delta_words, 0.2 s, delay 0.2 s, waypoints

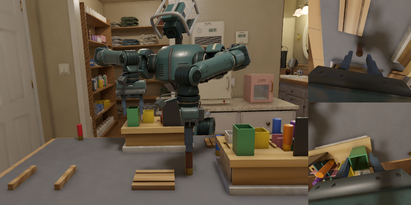R -92 199 882, 1 100 0, -100 1 7, 54. L 94 257 655, 0 100 0, 7 0 100, 41. Base. Camera 365, -1 18 98, 100 4 0

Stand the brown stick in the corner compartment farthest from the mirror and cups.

R right 0 tipaway 0 L down 20 tipaway 0 B500500500
